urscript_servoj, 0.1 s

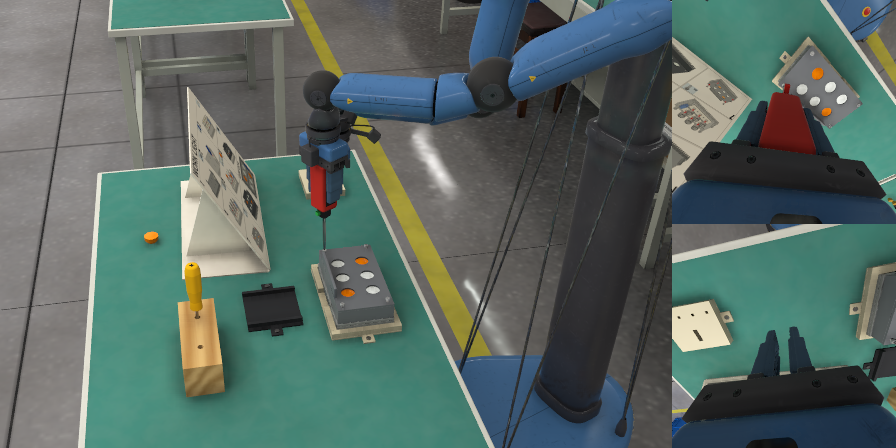R joints 25 0 98 0 -98 -6, 403 -366 112, 0 0 -100, 33 94 0, 18. L joints -44 50 38 1 -89 55, 523 -213 219, -1 0 -100, -19 98 0, 46. Torso joints 827. Base. Camera 1251 1009 1089, -44 -71 -56, -85 52 1
servoj([0.4395, -0.0017, 1.7109, 0.0047, -1.7085, -0.1039]) # right
rq_move(207) # right
servoj([-0.7666, 0.8801, 0.6626, 0.0093, -1.5535, 0.9582]) # left
rq_move(130) # left
set_torso([0.827])
set_base([0.000, 0.000, 0.0000])

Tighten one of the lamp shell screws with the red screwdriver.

servoj([0.4401, 0.0068, 1.6971, 0.0049, -1.7066, -0.1045]) # right
servoj([-0.7647, 0.9031, 0.5749, 0.0157, -1.4859, 0.9544]) # left
rq_move(156) # left
set_base([0.000, 0.000, -0.0004])
